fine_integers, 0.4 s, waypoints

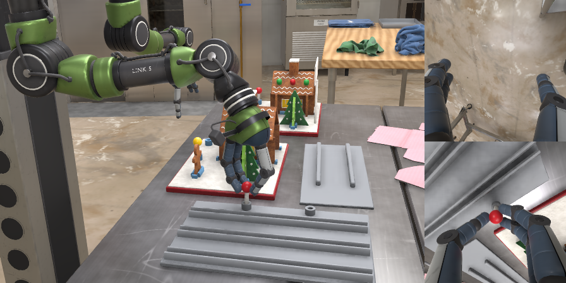R 506 -227 939, -1 0 -100, -86 51 1, 13, tips 0 -16 145, 12 14 147, -12 13 147. L 134 597 859, 6 38 -92, -14 -91 -39, 126, tips 0 75 145, 12 -74 147, -12 -74 147. Base. Camera 653 -1046 1334, -24 91 -35, 97 24 -3
50627,-22676,93870,15589,-27242,-101,1288,0,-1646,14528,1151,1382,14732,-1152,1321,14684,13413,59672,85916,-27360,2091,-399,12610,0,7518,14543,1152,-7408,14653,-1152,-7408,14653,0,0,0

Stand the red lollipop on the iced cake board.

50620,-22704,94620,15592,-27244,-98,0,0,-861,14268,1152,671,14412,-1151,721,14484,13386,59670,85927,-27359,2091,-392,12610,0,7519,14542,1152,-7410,14652,-1151,-7410,14652,14,5,1
